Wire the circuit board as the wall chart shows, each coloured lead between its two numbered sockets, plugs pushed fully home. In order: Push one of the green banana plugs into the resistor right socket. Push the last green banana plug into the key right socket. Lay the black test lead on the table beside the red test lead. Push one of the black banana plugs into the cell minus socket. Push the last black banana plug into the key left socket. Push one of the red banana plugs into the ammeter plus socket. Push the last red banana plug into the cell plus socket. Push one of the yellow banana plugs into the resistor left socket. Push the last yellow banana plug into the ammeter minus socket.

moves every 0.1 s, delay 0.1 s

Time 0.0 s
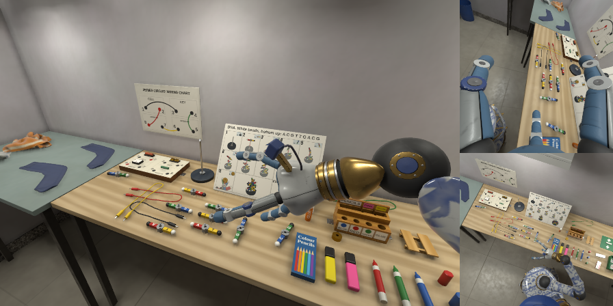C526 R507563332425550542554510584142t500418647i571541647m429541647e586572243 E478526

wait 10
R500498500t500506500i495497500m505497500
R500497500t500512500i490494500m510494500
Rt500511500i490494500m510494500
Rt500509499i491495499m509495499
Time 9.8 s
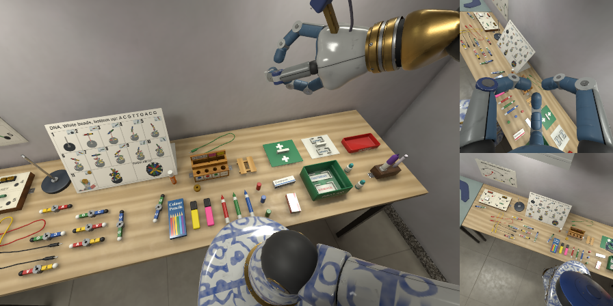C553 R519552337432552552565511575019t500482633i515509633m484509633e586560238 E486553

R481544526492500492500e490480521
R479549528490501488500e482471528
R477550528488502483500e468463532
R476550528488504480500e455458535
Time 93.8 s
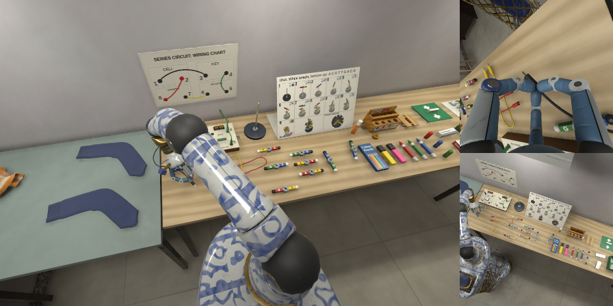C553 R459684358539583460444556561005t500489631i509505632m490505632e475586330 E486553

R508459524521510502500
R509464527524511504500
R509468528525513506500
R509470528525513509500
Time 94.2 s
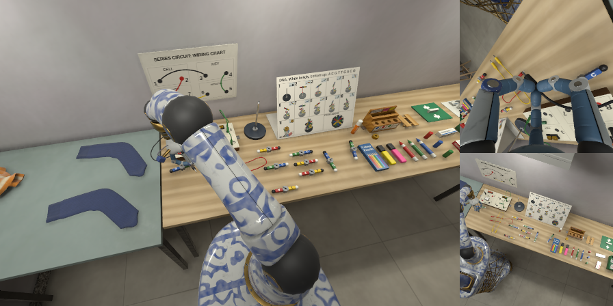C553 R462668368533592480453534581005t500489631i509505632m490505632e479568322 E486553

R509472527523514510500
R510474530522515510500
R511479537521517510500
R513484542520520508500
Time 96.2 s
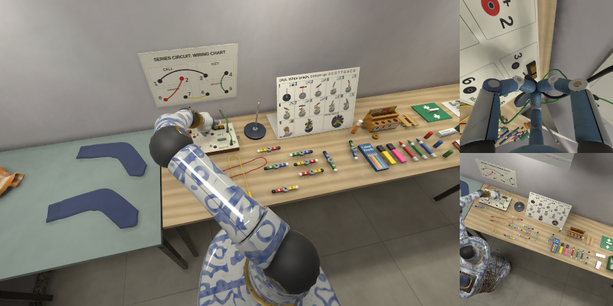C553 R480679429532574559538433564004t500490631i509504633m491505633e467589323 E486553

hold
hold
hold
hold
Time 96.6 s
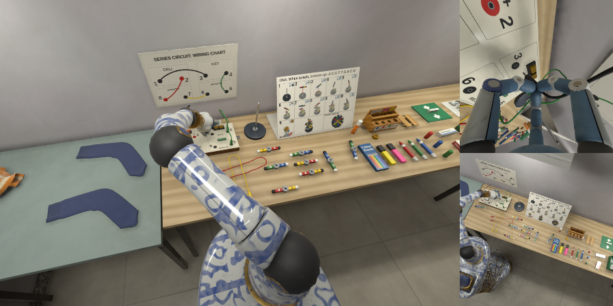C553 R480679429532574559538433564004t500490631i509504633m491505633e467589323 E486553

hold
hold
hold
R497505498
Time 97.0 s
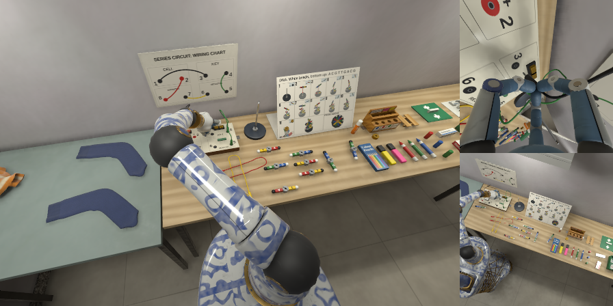C553 R480679429532574559538433564004t500490631i509504633m491505633e467589323 E486553

R495510495
R496510496
R499508498
R501508499
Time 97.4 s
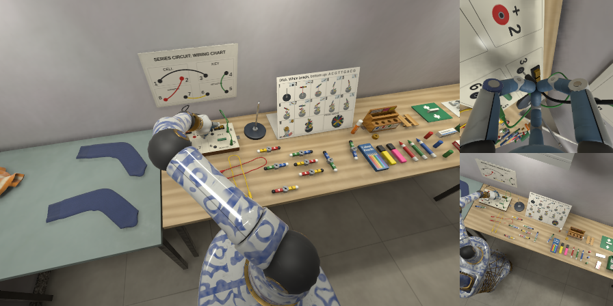C553 R478682428532574559538433564004t500490632i509504633m491505633e465592322 E486553

R501507499
hold
hold
hold
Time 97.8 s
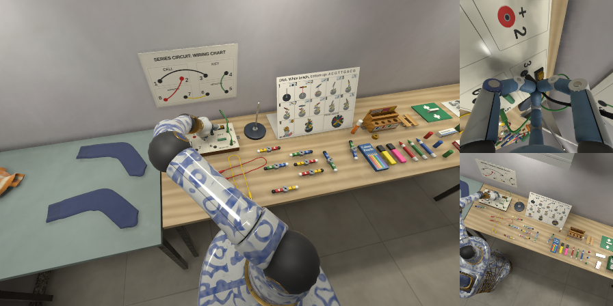C553 R478684428532574559538433564004t500490631i509504633m491505633e465593323 E486553

R501503499t500502499i494498497m505498497
R502505498t500503498i492497495m507497495
R501508499t500503498i492496495m508496495
R501510500
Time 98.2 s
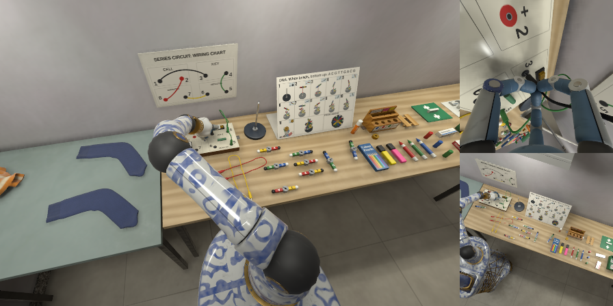C553 R479685428532574559538433564004t500491631i509505633m491505633e465593323 E486553

R501511501
R501513500
R501512501
hold
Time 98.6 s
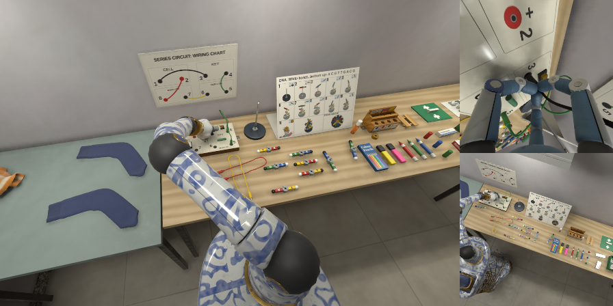C553 R478687428531574559538433564003t500493629i509505633m491506632e464596323 E486553

R500504500
R500501499
R500498499
R500497499
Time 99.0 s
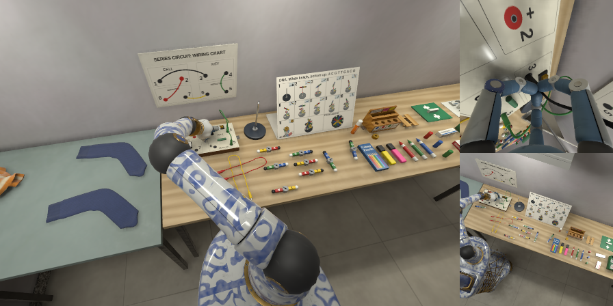C553 R479687428532574559538433564002t500493629i509505633m491505632e464595323 E486553

R500497500t500501500
Ri491497494
hold
R500500500t500502499
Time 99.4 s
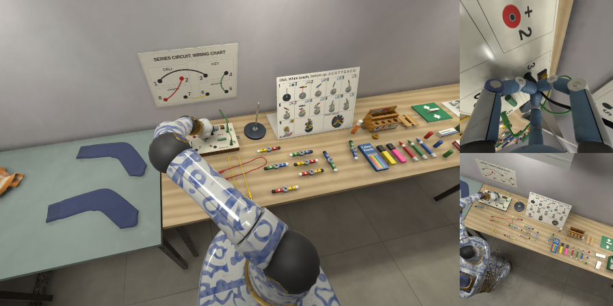C553 R479686428532574559538433564001t500493630i509503633m491503633e465595323 E486553

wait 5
R500499499t500498501i496500497m504500497
Rt500492502i503504499m497503499
Rt500490502i506506499m494505499
Rt500491502i507506500m493506500
Rt500496501m495504501
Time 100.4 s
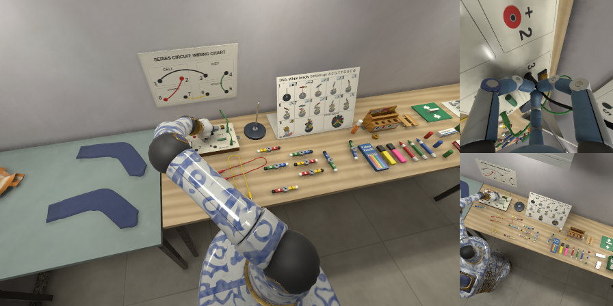C553 R479686427532574559538433564009t500486632i511506632m489506632e465595323 E486553

Ri502501501
Rm499500500
R500499500
R500498500
R499495498
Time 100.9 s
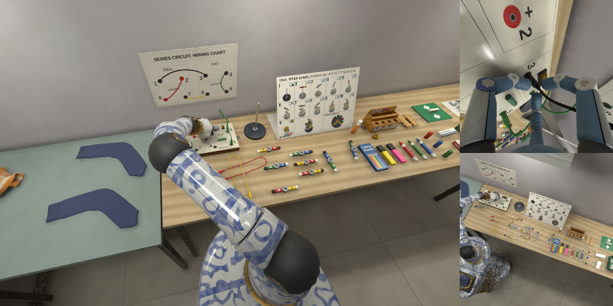C553 R479686427532574559538433564020t500482633i516509633m484509632e465594322 E486553

R497488492
R495480485
R496475475
R501475466
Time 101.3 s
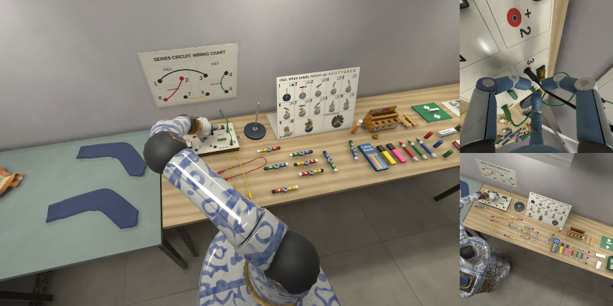C553 R478681424531574559538433564020t500482633i515509633m484509632e463590319 E486553

R505478461
R508479461
R507473469499501501500
R509470474496503505500
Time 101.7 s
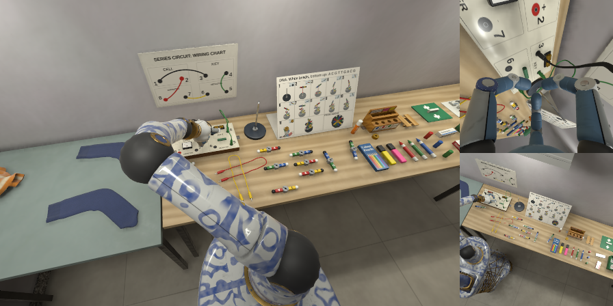C553 R479670407531575559538433564020t500482633i515509633m484509632e461572303 E486553

R517478473491507513500
R524488470486511520500
R527494469482513523500
R527497469480515524500
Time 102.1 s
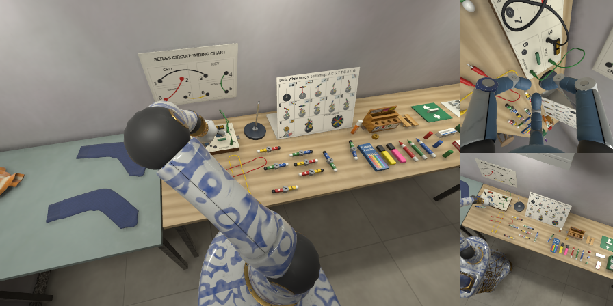C553 R485663396521585548554449567020t500482633i515509633m484509632e475556304 E486553

R525502470478516524500
R521510474477516523500
R515524484476516522500
R509537492475516521500
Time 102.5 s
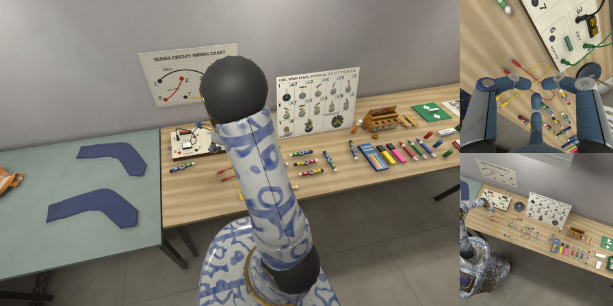C553 R494665382497598518580492560020t500482633i515509633m484509632e502545314 E486553

R503544498477514518500
R500544499482511514500
R498536499490506508500
R498525499
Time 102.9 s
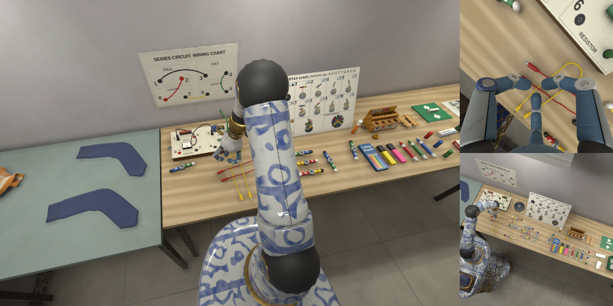C553 R495682378473596490587529539020t500482633i515509633m484509632e514559333 E486553

R499512499
R500504499500501500500
hold
R500499500500500500500
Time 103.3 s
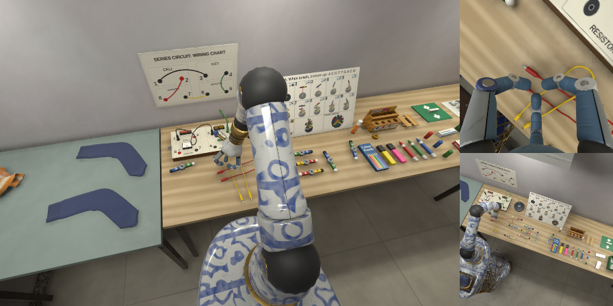C553 R495688378470595487587533536020t500482633i515509633m484509632e515564338 E486553

R499500500499500501500
R498504499498499505500
R497508498496499510500
R496511496494499514500
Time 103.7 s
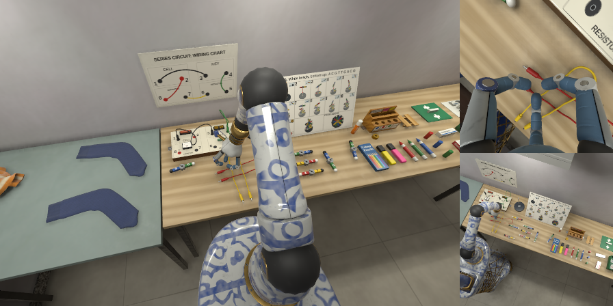C553 R494690378465593485585538536020t500482633i515509633m484509632e519567340 E486553

R495514496494499515500
R496518497495499512500
R498519498497500508500
R498515499
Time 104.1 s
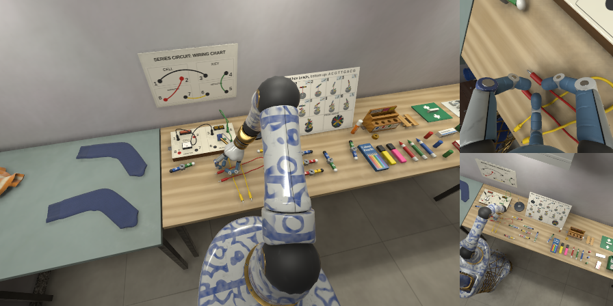C553 R492695376450584478577554534020t500482633i515509633m484509632e526574345 E486553

R500510500
R500505500500500500500
hold
Ri500501500
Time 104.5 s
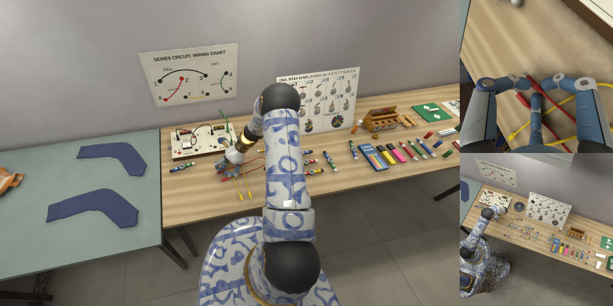C553 R491699376447582477575557533019t500482633i515508633m484508632e528579348 E486553

Rm501501501
Rt500504500i497499500m503500501
Rt500505500i495498500m504499501
R500501500t500505500m505498500
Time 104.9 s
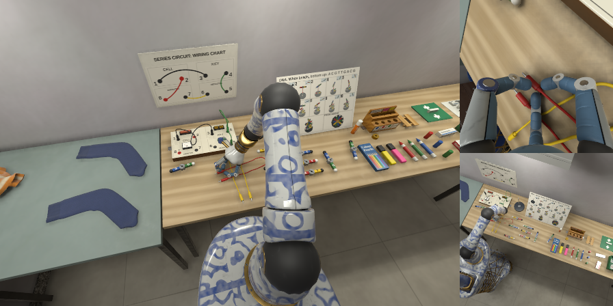C553 R491699376448582477575557533016t500484633i514508633m485508633e528579348 E486553

Rt500505500i495498500m505498500
Rt500499500i495498500m505498500
Rt500499500i496498500m502499500
Rt500501499i497499498m503499498
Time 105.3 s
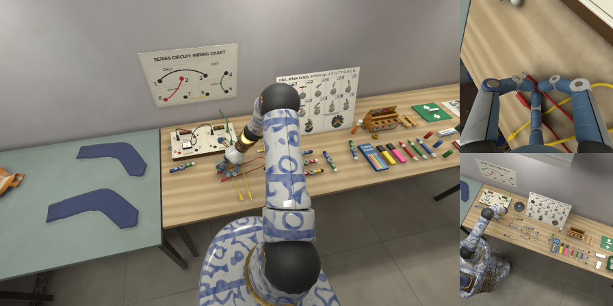C553 R491699376447582477575557533008t500487633i510506634m489506634e528579348 E486553

Rt500503498i498499497m503499497
Rt500504498i497499497m504499497
Rt500503499
hold
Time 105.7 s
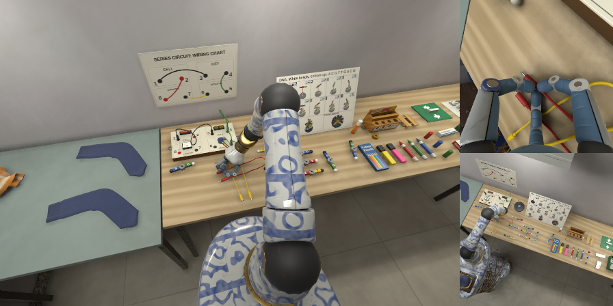C553 R491700376447582477575557533005t500489631i509505632m490505632e528579348 E486553

R500501500t500500501i497498498
hold
R500502500
R500501500
R500497500
R500493500
R500490500
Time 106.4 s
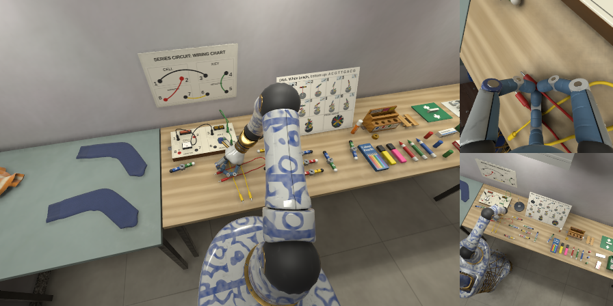C553 R491699376447582477575557533005t500489631i509505633m490505632e528579347 E486553

R500488500
R500485500t500502500
R500484500
R500485500m503498498
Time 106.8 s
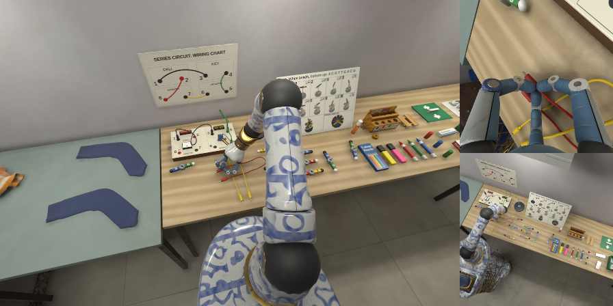C553 R491694376448582477575557533005t500490632i509504632m490505632e527575346 E486553

R500487500i496499498m504498498
R500492500
hold
hold
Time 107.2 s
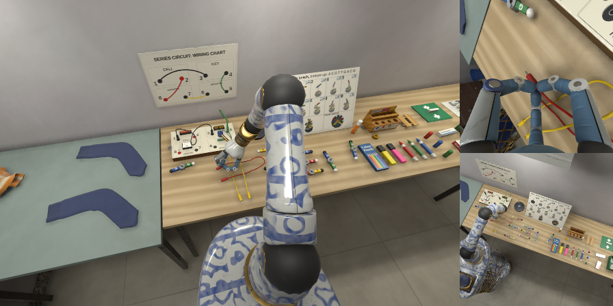C553 R491689376448582477575557533004t500490632i509504633m490505632e527571344 E486553

R500498500t500501499
R499488500501500499500
R497476500503499497500
R488465498508498492500
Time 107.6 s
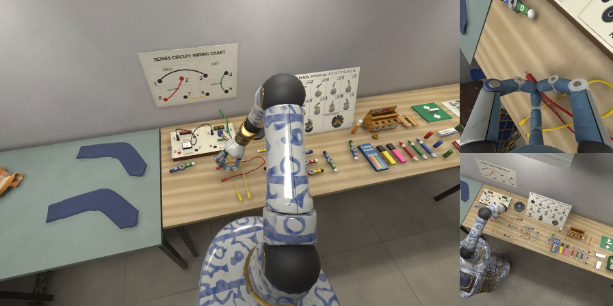C553 R491685376449583478576556534003t500491631i509504633m491504632e526567341 E486553

R477458497513497487500
R467462496517496482500
R459470496520495480500
R451481496521494479500
